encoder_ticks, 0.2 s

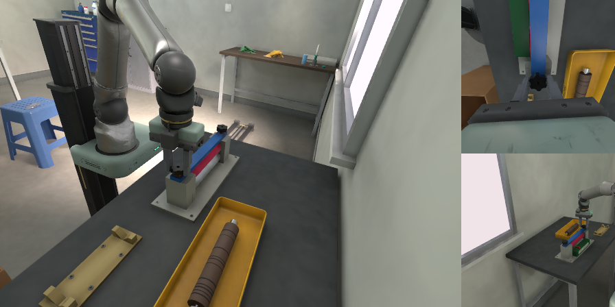R joints 14 18 -17 95 5 68 52, 479 -228 929, 0 0 -100, 99 10 0, 35. Torso joints 353. Camera 738 -616 1270, -27 80 -53, 92 37 10
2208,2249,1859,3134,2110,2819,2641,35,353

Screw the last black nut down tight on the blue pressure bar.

2167,2253,1807,3134,2128,2820,2939,0,353
